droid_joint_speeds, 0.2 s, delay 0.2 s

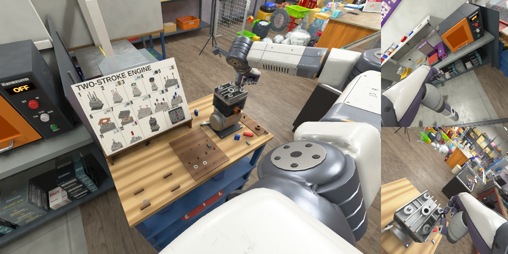R joints 52 96 -58 105 54 -89 99, 401 -640 265, 1 -3 -100, 6 -100 3, 4, tips 18 33 107, 19 59 108, 6 44 68, -10 41 60, -21 40 54. L joints -7 88 55 110 93 -100 19, 394 468 515, 0 0 -100, -100 0 0, 96, tips 15 12 123, 21 -106 124, 4 -106 125, -13 -107 122, -28 -104 102. Torso joints 774. Base. Head -44 47. Camera 107 -55 686, 49 -48 -73, -70 -72 0

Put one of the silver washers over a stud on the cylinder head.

[0.08, -0.36, 0.08, -0.53, -0.21, 0.04, -0.28, 1.00, -0.005, 0.010, -0.005, 0.001, -0.009, 0.001, 0.000, 0.000, -0.006, 0.001, 0.000, -0.005, 0.000, 0.000, 0.000, 0.00, -0.01, 0.00, 0.00, 0.00, -0.01, 0.00, 0.00, 0.000, 0.000, 0.000, 0.000, 0.000, 0.000, 0.000, 0.000, 0.000, 0.000, 0.000, 0.000, 0.000, 0.000, 0.000, 0.000, 0.000, 0.000, 0.00, 0.00, 0.00]
